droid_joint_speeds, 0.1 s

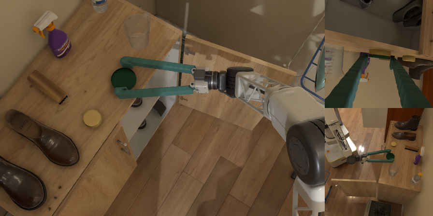R joints 0 36 109 100 69 -144, 985 385 869, 34 92 -19, -94 34 0, 93. Torso joints 170. Camera 419 358 2045, 33 -7 -94, -22 -98 -1

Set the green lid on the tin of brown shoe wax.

[0.00, 0.00, 0.00, 0.00, 0.00, 0.00, 0.45, 0.000]
